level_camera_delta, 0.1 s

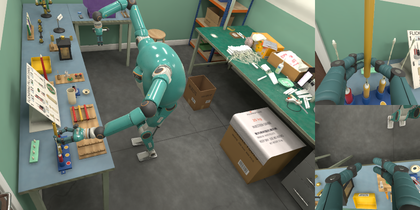R -344 975 1748, 4 99 14, 27 12 -96, 26, tips 0 -22 145, 12 21 146, -12 21 146. L -406 1050 805, -99 13 -11, -10 2 99, 10, tips 0 14 145, 12 -13 146, -12 -13 146. Base. Camera 1260, 10 67 73, 99 -14 0

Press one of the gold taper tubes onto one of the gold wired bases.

R500500500500500500501t500500500i500500500m500500500 L501525499500500500490t500476487i500520491m500521490 B500500500
